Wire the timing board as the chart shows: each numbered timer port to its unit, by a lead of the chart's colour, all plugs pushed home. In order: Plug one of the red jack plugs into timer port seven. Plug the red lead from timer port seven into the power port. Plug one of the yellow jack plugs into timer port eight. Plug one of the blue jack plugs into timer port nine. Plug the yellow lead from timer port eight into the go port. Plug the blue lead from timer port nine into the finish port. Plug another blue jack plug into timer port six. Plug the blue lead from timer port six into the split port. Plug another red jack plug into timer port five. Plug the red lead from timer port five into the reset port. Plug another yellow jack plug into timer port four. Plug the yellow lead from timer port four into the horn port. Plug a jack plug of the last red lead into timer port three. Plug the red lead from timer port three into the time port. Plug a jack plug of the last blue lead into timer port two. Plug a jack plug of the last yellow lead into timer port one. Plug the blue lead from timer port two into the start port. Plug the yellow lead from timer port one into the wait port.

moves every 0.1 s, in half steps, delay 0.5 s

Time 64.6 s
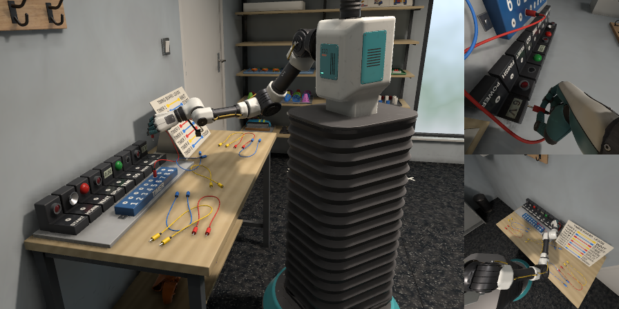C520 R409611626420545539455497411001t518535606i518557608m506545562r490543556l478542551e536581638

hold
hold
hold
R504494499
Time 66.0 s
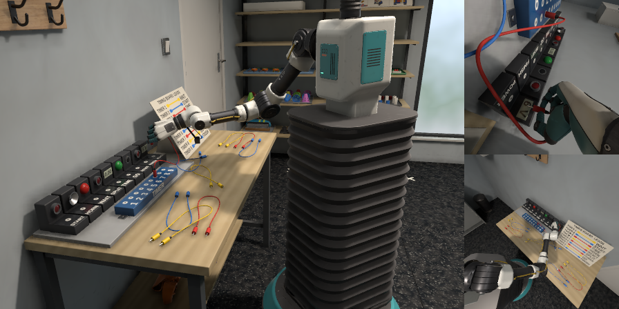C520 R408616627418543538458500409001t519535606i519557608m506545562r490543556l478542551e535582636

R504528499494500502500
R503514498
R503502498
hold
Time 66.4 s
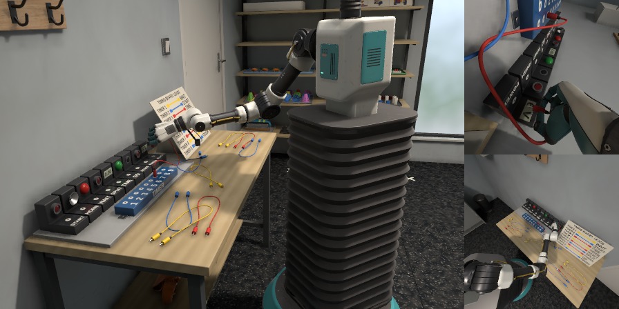C520 R408619627417542537458497409001t519535606i519557608m506545562r490543556l478542551e536583635

hold
R503498498
R503500498
R503502498
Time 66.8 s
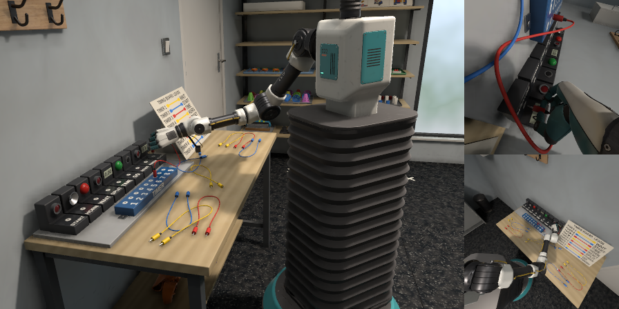C520 R408625627417542536458493409001t519535606i519557608m506545562r490543556l478542551e535584633

R503504498
R503504498
R506504498
R506502498
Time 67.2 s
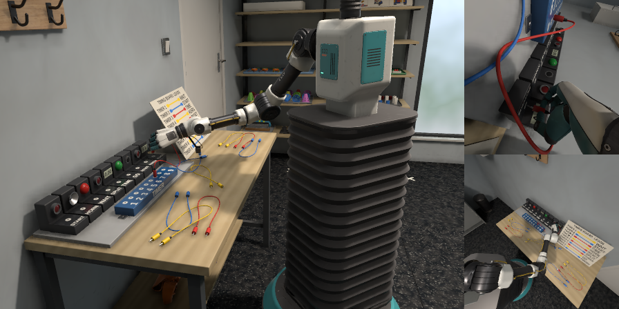C520 R408625627417542535458493409001t519535606i519557608m506545562r490543556l478542551e535584633

R504500499500500500500t500510495i501490495
R503500498t501512494i502488494m500500501
Rt501513493i502487493
Rt502515491i501485490
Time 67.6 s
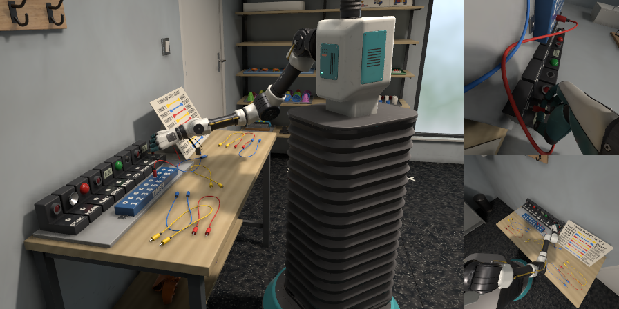C520 R408626627417542536458493409001t518535606i519557608m506545562r490543556l478542551e535584633

Rt503517490i499483487
Rt504518489i502482487
hold
R505498496i504482488
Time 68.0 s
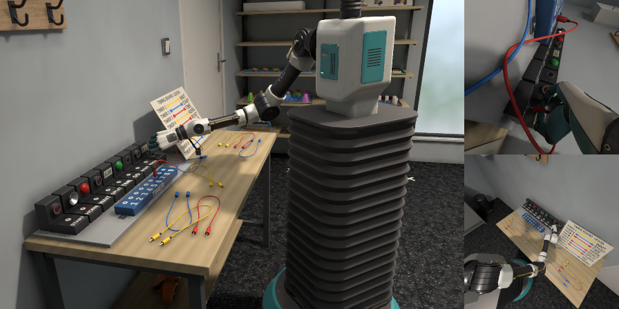C520 R408627626416542535458493409001t518535606i524557609m506545563r490543556l478542551e534584632

R506504498t504514493i503486492m500500499
R510510500t503511495i502489494
R511516501t504513493i503487492
R510520503t503515491i503485490
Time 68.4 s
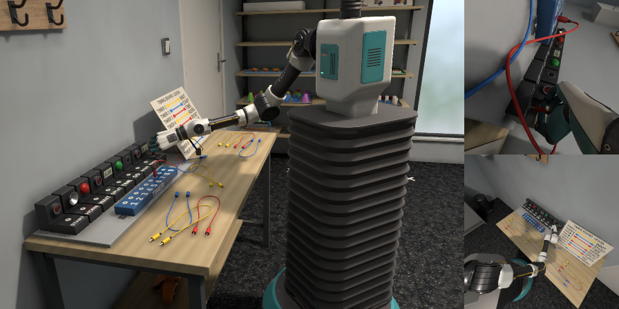C520 R408627627417542535458493409000t517536606i519557608m506545563r490543556l478542551e535584632

R508524504t504517490i504483488
R508524504t505519489i505481486
R510522503t506520488i505479485
Rt505520487
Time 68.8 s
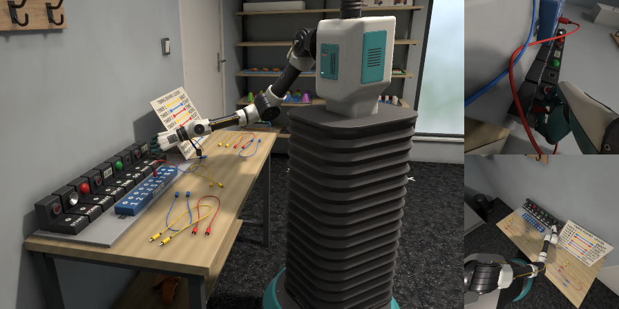C520 R409628627416542535458493409001t517536606i519557608m506545562r490543556l478542551e535584632

hold
Rt505520488
hold
R508512501
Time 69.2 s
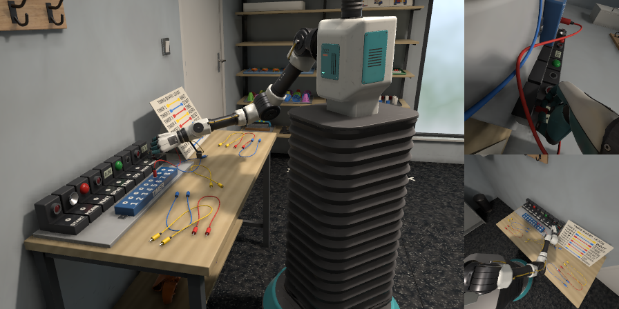C520 R409630627416541535458492409000t515536605i518558608m506545562r490543556l478542551e534583632

hold
R510512503
hold
R507512502
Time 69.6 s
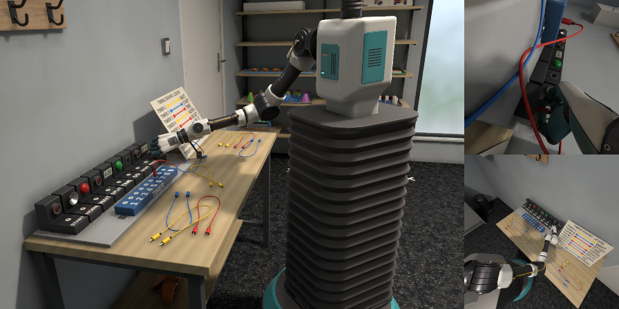C520 R409631627416542535458492409000t515537605i518558608m506545562r490543556l478542551e534584632

R506514501
R506514498
R509516498
R512516499
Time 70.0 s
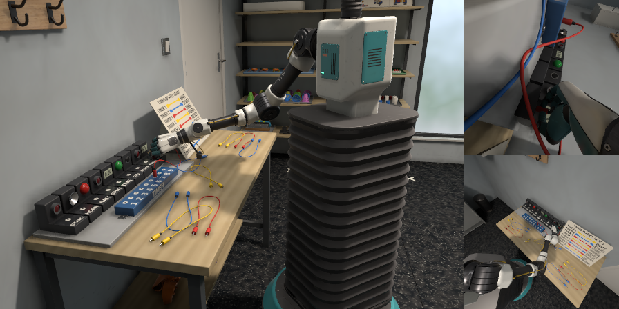C520 R409631627416541535458492409000t515537605i518558608m506545562r490543556l478542551e534583632

R513516500
R511518501
R508518501
hold
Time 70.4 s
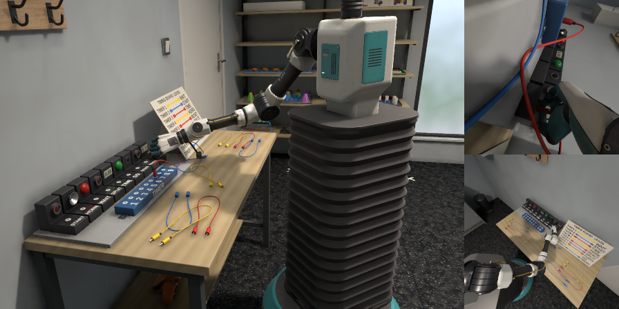C520 R408631627416541535458493409000t515537605i518558608m506545562r490543556l478542551e534583632

hold
hold
R508512501502500499500
R507506500500500500500
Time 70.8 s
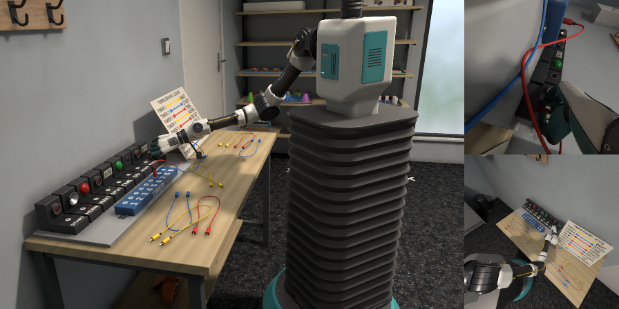C520 R409631627416541535458492409000t514537605i518558608m506545562r490543556l478542551e534583632

R504502499
R503496498t505515491i504483489
Rt501505497i501494497
Rt499499500i500501500
R504498499501500502500t499497500i499503500
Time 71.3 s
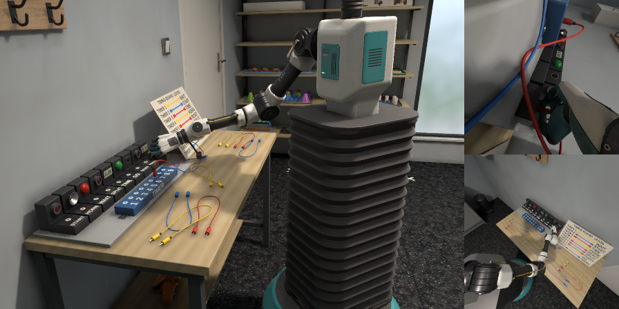C520 R408631627416541535458492409000t514537605i518558608m506545562r490543556l478542551e534583632

Rt500495500i500505500
Rt501492500i499508499m500499505r500498504l500499504
Rt502495501i499507499m500499506r500499503l500499503
Rt502498501i499503499m500500506r500498507l501498506
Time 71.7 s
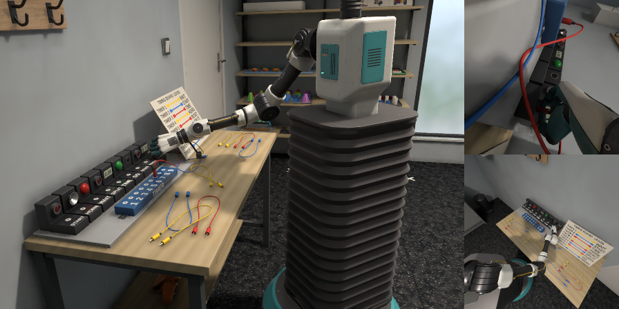C520 R408631627416541535458492409001t515536605i518558608m506545562r490543556l478542551e534584632

R504492495t502500501i500499500m500500506r500499504l500499503
R506486495m500500505l500500503
R512478493m500499505r500500502l500500502
R520466493
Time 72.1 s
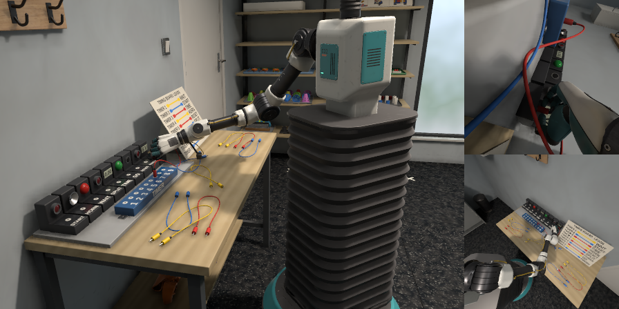C520 R409631627416541535458492409008t514531605i518564608m506545563r490542556l478541552e534584632

R524456489r500500502
R523454490r500500502l501500501
R518460491
R511476494
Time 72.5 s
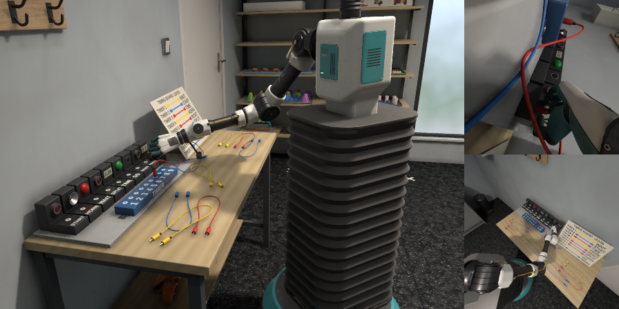C520 R409630627416541535458492409012t517528606i517566608m506544571r490540562l478540557e535584632

Rr500500501l500500501
R503496498
hold
hold
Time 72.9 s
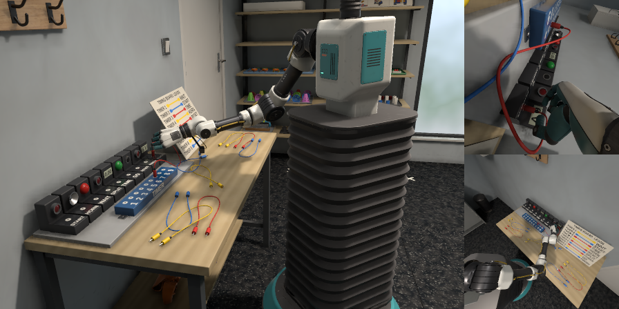C520 R413622625416541535458492409011t517529606i517566608m506543574r490540565l479539559e541585636

R505486496
R508478494499500498500
R517474489495502494500
R528476481490506487500
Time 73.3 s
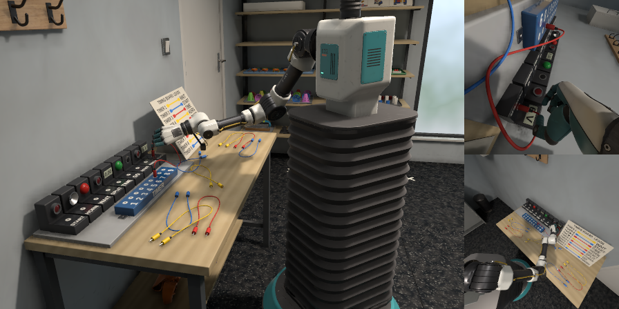C520 R414620625416541535458492409011t517529606i517566608m506543574r490540566l479539560e541585636

R540480467484508482500
R550488459481510479500
R554496456481510475500
R556502455479510473500
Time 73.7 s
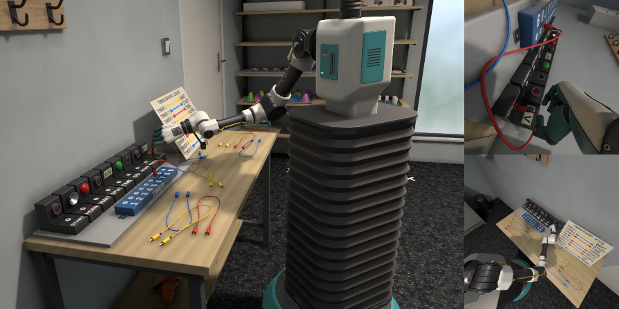C520 R414618624416542535458492410011t517529606i517566608m506543574r490540566l479539560e543584639

R556502452478510474500
R557504453478512474500
R557504453479512473500
R557504453478512471500
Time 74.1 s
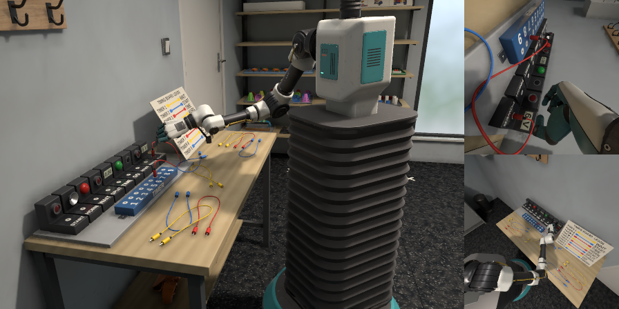C520 R422616618424555534452488413011t517529606i517566608m506543574r490540566l479539560e546583642

R555504453476510473500
R555504453478510474500
R556506455479512473500
R556506455478512471500
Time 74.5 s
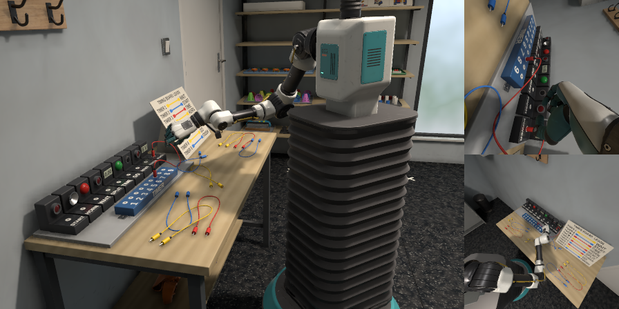C520 R435617608439573530443485419011t517529606i517566608m506543574r490540566l479539560e551584643

R553506454478510474500
R555506453478510474500
R556506455478512471500
R556506455478512471500
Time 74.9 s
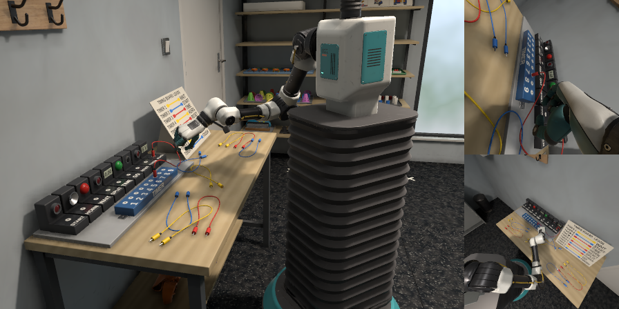C520 R447620598457588521433484427011t517529606i517566608m506543574r490540566l479539560e555586641

R556506455479510473500
R554508456479510473500
R551512458479512476500
R548514461480510477500
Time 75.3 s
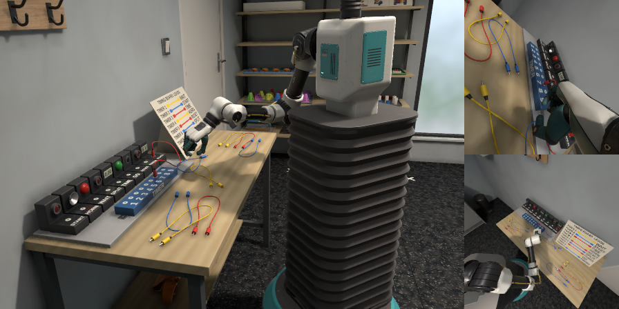C520 R462622587479598506424488437011t517529606i517566608m506543574r490540566l479539560e559590636

R540518470485508481500
R527522476489506486500
R515520486494502492500
R506516495498500497500
